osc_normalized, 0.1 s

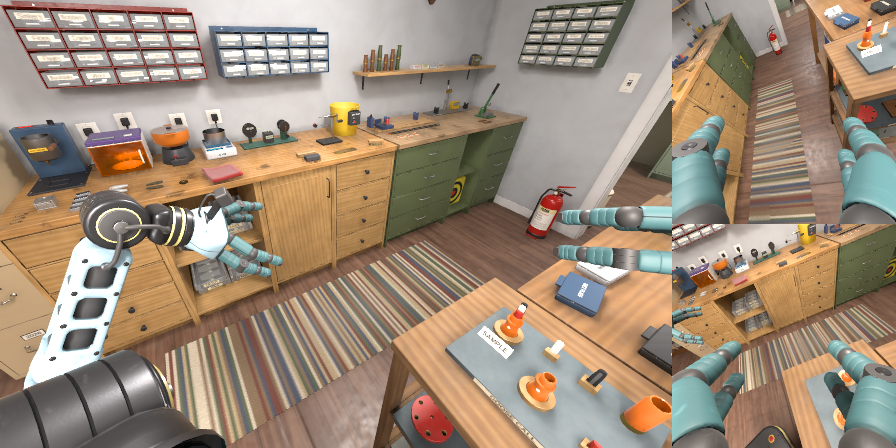R 487 -45 1265, 43 74 -51, 75 -61 -26, 84, tips 19 -49 131, 19 51 131, -19 51 131, -19 -51 131. L 368 412 1132, 81 -20 -55, -44 -83 -35, 112, tips 19 66 131, 19 -66 131, -19 -66 131, -19 66 131. Base. Camera 124 53 1446, 66 49 -57, 59 -81 0

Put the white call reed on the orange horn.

[0.091, -0.040, -0.098, -0.040, -0.004, 0.035, -0.14, 0.000, 0.027, -0.002, 0.000, -0.025, -0.001, 0.000, -0.025, -0.001, 0.000, 0.025, -0.001, 0.000, 0.000, 0.000, 0.000, 0.000, 0.000, -1.00, 0.000, 0.000, 0.000, 0.000, 0.000, 0.000, 0.000, 0.000, 0.000, 0.000, 0.000, 0.000, 0.000, 0.000, 0.000]
